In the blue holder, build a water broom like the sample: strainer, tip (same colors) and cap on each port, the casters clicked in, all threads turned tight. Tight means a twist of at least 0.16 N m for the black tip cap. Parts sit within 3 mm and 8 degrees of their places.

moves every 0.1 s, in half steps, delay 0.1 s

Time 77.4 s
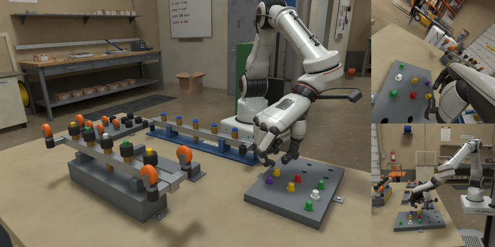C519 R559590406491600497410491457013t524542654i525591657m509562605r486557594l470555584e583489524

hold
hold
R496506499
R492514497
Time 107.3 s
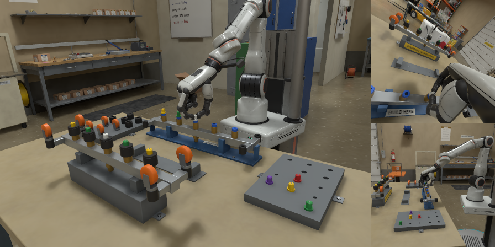C519 R505576472494600497410493457000t524550654i526580656m509564589r486560580l469559572e585478577

Rt500498500i500502500
Rt500497500i499502500
Rt500494501i499507500m500499502r500500502l500499502
Rt500491501i499508500m500499508r500497504
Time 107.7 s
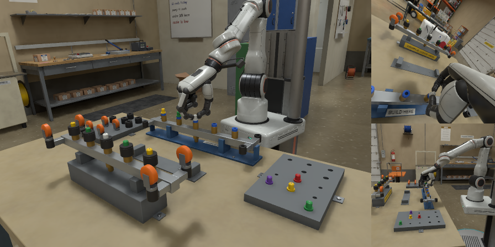C519 R505577472494600498410493457004t524548653i526583656m509564589r486559580l469559572e585478577

Rt500491502m500497510r500498508l501497507
Rt500498500m499499510r500499506l501499504
Rt500502500m499500508r500500504l501497505
Rm500500503r500500503l501498504
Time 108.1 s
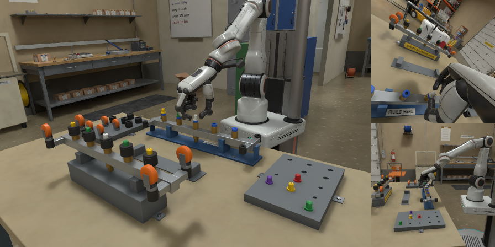C519 R505577472494600498410493457014t524540655i525590656m509561601r486557588l469557579e585478577

R499494502m500500503r500500503
R501474503r500500503l501500503
R503456495m500501502r500500503
R522460464500496500500l500501502
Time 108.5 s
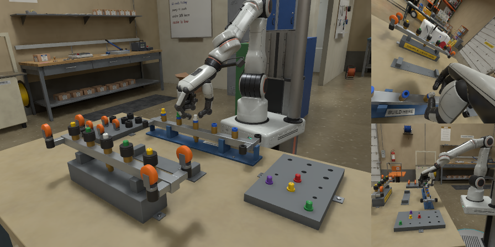C519 R505573473494600497410493457012t524542655i525590656m509561605r486557592l470555583e586478579

R540476430500492500500
R551490411500488500500
R553498408500488500500
R553500408500488500500
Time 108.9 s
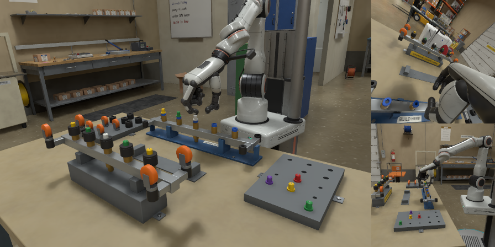C519 R512569460493600497412493452012t524542655i525590656m509562605r486557593l470555585e582478574

R554502411498488499500
R554504411498488499500
R552506410497486501500
R553506408496486499500
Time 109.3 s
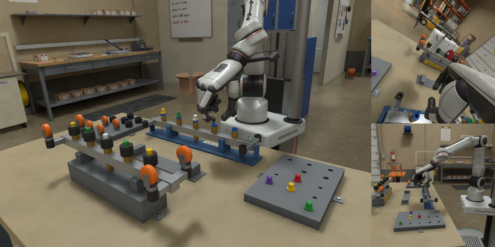C519 R526570437493600498418493444012t524542655i525590656m509562605r486557593l470555585e577478557

R553508408497488498500
R552508410497488498500
R552510410496488499500
R552512412496488499500
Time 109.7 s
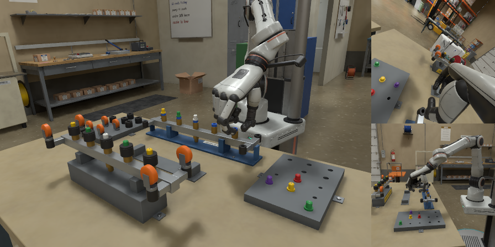C519 R538572416493600497423493436012t524542655i525590656m509562605r486557593l470555585e576482541

R552514412497488501500
R551514411497488501500
R551516411496488499500
R552520410496488499500
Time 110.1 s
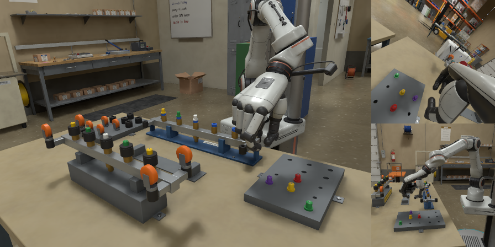C519 R550575397493600496429492430012t524542655i525590656m509562605r486557593l470555585e578488525

R551526411496488499500
R547532416496488499500
R544538421496488499500
R533544440496492499500
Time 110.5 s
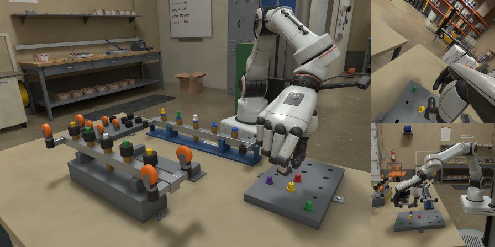C519 R561582377493600495435492424012t524542655i525590656m509562605r486557593l470555585e580499509

R520544463496494499500
R508526484
hold
hold
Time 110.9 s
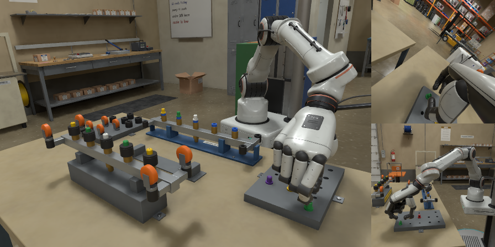C519 R565590370494600495438492422012t524542655i525590656m509562605r486557593l470555585e581504504

hold
R497506498
R493516496
R494522498
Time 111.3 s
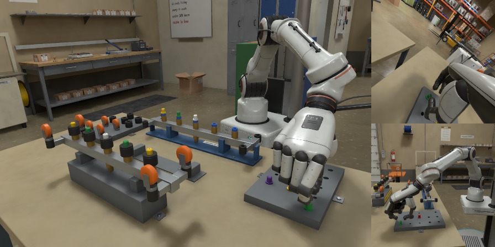C519 R565591369494600493438491422012t524542655i525590656m509562605r486557593l470555585e581505503

R499518502
R501514503
R501510503
hold
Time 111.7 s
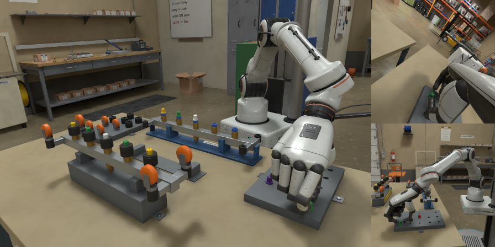C519 R564595369494600493438491422012t524542655i525590656m509562605r486557593l470555585e581506503

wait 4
R501496503
hold
hold
hold
Rt500505500i500496500
hold
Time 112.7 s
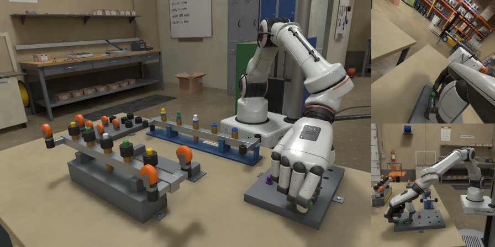C519 R564596369494600493438491422012t524542655i525590656m509562605r486557593l470555585e581506503

Ri500495500
Rt500502500i500495500
Rt500502500i501495500
Rt500503500i501495500
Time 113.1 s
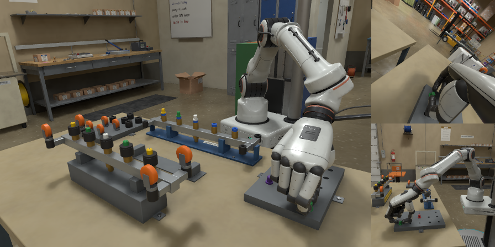C519 R564596369494600493438491422004t524548655i525584657m509562605r486557593l470555585e581506503

Rt500503500i501495500
Rt500504500i500495500
R501498503t500501499i500499499
Rt501504497i501496497m500500497r499501497l500500497
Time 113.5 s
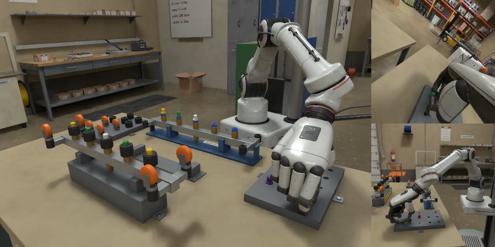C519 R564595369494600493438491422000t524549655i526580657m509562605r486557593l470555585e581506503

Rt501508495i501493495m500499495r500500496l501500496
Rm500500495r500500496l501501496
R501486503t501508497i501492497m500500495r500500496l501501496
R501468503m500500496r500500496l501501496
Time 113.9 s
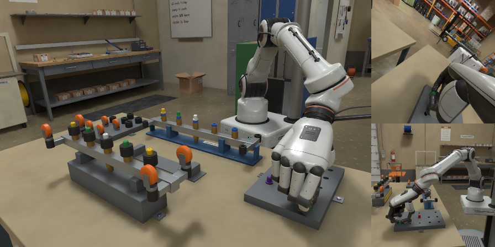C519 R564596369494600493438491422000t524551653i526580656m509562600r486557589l470556580e581505503

R495450514m500500496r500501496
R487438533m500500496r500501496l500501497
R476438554m500500496r499501496l500501497
R465446573m500500496r499501496l500501497
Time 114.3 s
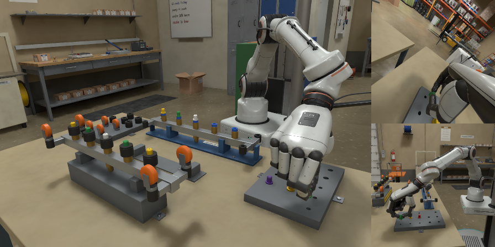C519 R563587372494600493438491422000t524551654i526579656m509562595r486558584l470557576e580501507

R459460586m500501496
R458468590503500499500r500502498l500501498
R458474594m500502498
R458478594
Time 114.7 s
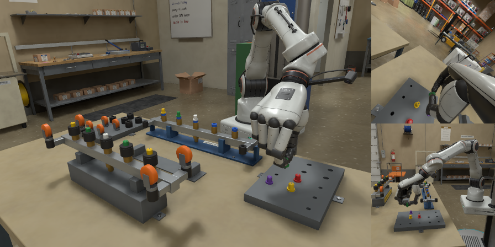C519 R555577389494600493438490422000t524551654i526579656m509563590r486559580l469559573e578489523

R456482593r499502499
R455484595
R455486595504502498500
R455488595
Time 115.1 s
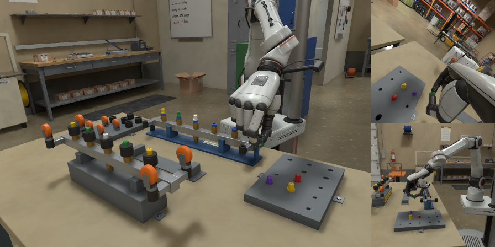C519 R545573409494600493439491422000t525551654i526579656m509564589r486561579l469559572e576481542

R456490593
R456490593
R455492595
R455494595
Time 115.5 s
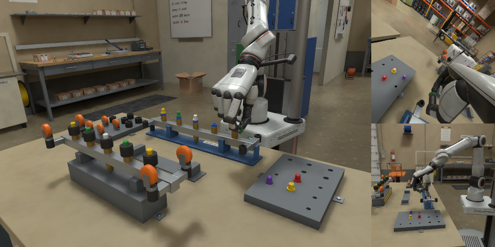C519 R534571431495600493438492422000t525551654i526579656m509564589r485561579l469559572e578478563

R455496595
R455496595503500499500
R459500586
R467504570504500501500
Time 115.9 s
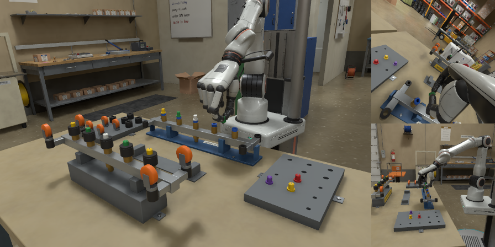C519 R526570449495600494438492422000t525551654i526579656m509564589r485561579l469559572e582478575

R478506546
R489504519503500499500
hold
hold
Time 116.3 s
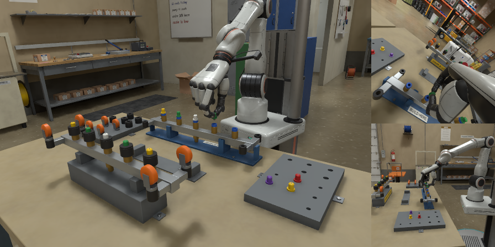C519 R521571460496600495438493422000t525551654i526579656m509564589r485561579l469559572e586479580

hold
hold
hold
hold
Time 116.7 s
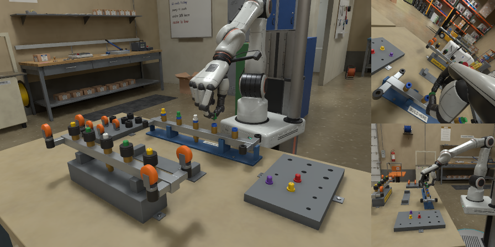C519 R521571460496600496438494422000t525551654i526579656m509564589r485561579l469559572e586479580

hold
R499508502
R499514502499500497500
R499514502
R499510502
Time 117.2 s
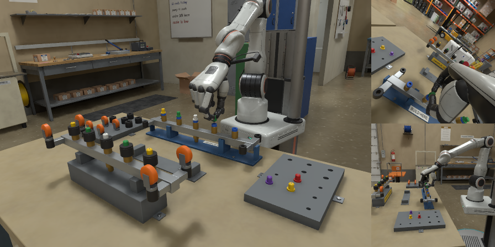C519 R521574460497600496438495422000t525551654i526579656m509564589r485561579l469559572e585478579

R501510503
R501510503
R500508500
R500508500
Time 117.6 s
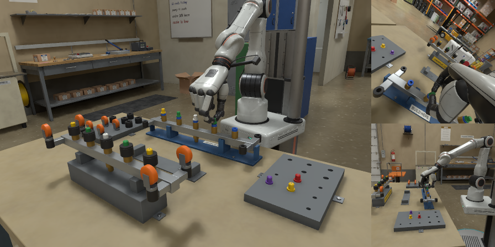C519 R521576460497600496438495422000t525551654i526579656m509564589r485561579l469559572e585478578

hold
hold
hold
Rt500506498i501494497
Rt500502499i500498499
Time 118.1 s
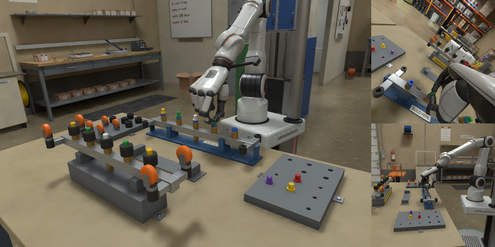C519 R521576459497600495438494422000t525551654i526579656m509564589r485561579l469559572e585478578

Rt500499500i500501500
Rt500499500i500501500
Rt500498500i500502500
Rt500498500i499502500
Rt500494501i499507500m500499502r500499502l500499502
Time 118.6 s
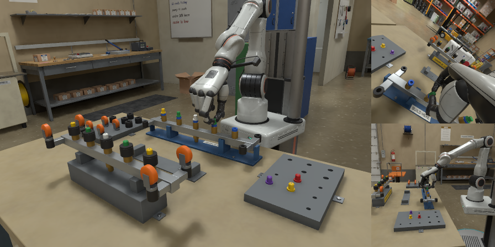C519 R521577459497600495438494422002t524549654i526581656m509564589r485561579l469559572e585478578

Rt500490502i499509500m500499508
Rt500490502m500499508r500497508l501497507
Rt500498500m499500509r500498505l501499505
Rt500503499m499499508r501496506l502497505
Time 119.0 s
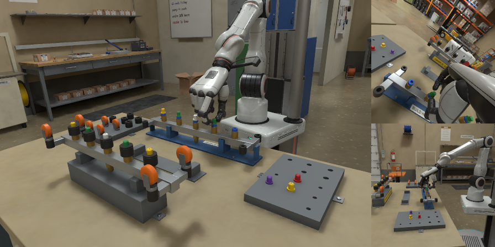C519 R521577460497600496438495422015t524540655i525590656m509563596r486559583l469557576e585478578

Rm500500503r500498505l501498504
R499494502t500502500m500500503
R499476502m500500503r500500503l500500502
R502458497500502500500r500501502l500501502
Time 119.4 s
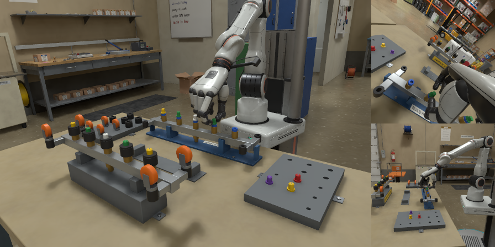C519 R521576460497600496438495422013t524543654i525591656m509562603r486556591l470554582e585478578

R517458471499506502500r500501502
R535474442499512502500r500501502l501501502
R548490419500516500500
R553500408500516500500
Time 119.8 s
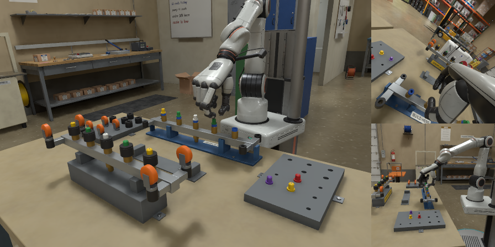C519 R524569453496600495434493425012t524543655i525591656m509562605r486557593l470555584e583478577

R555504405499518502500
R556508407499518502500
R556510407499518502500
R555514409499516502500
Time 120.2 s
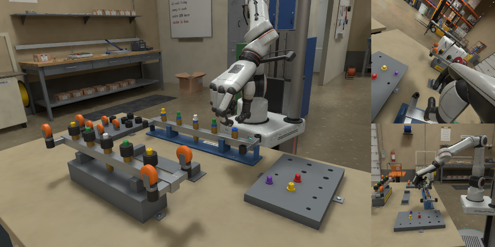C519 R536570432494600496424493435012t524543655i525591656m509562605r486557594l470556585e578478559

R556518407497516501500
R555520409497518501500
R552524412497518501500
R552530412497516501500
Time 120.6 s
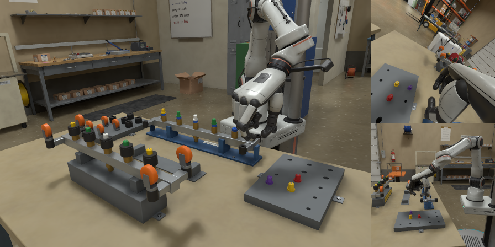C519 R549574412492600496416492446012t524543655i525591656m509562605r486557594l470556585e579483536

R550540416499516502500
R547546421499514502500
R534552443498510499500
R520550467498506499500
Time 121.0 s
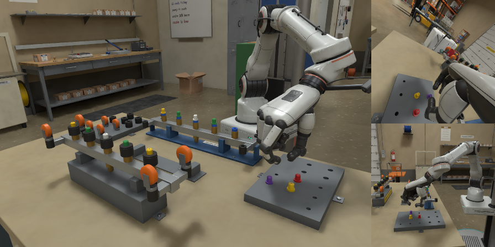C519 R561584391491600498409491459012t524543655i525591656m509562605r486557594l470556585e585498510

R508530488
R502508497
hold
hold
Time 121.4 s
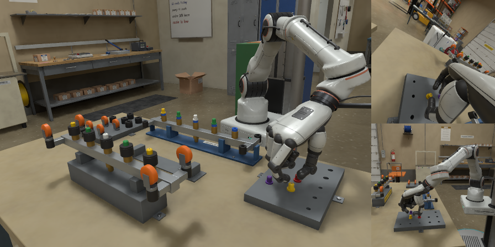C519 R563590388491600497409491460012t524543655i525591656m509562605r486557594l470556585e585501508

hold
hold
R501496503
hold
R501496503
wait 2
R494506501
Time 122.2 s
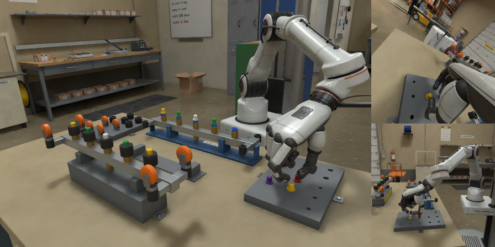C519 R563590388491600497409491460012t524543655i525591656m509562605r486557594l470556585e585501508

R490514500
R493520500
R499520502
R501516503
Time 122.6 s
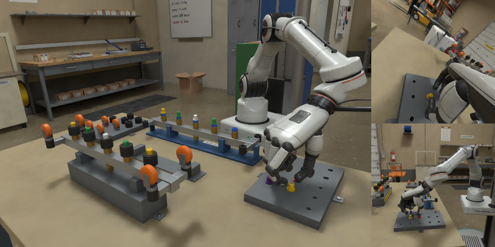C519 R561592388491600497409491460012t524543655i525591656m509562605r486557594l470556585e585501507

R501510503
hold
hold
hold
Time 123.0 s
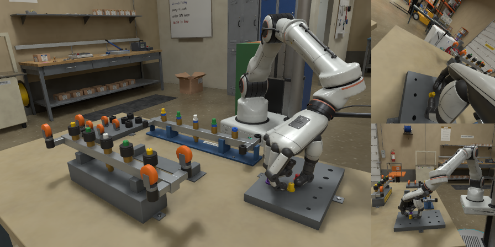C519 R561595388491600497409491460012t524543655i525591656m509562605r486557594l470556585e585502506

Rt500504500i500495500
hold
Rt500504500i500495500
Rt500503500i501495500
Ri501495500
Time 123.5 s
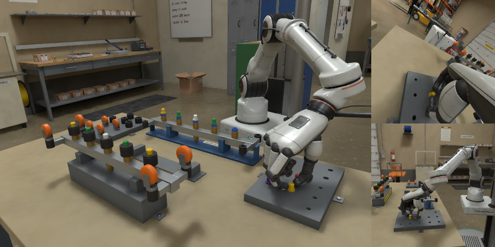C519 R561595388491600497409491460007t524547655i525587657m509562605r486557594l470556585e585502506

Rt500502500i501495500
Rt500503500i500495500
Rt500504500i500495500
Rt500500499i500499499
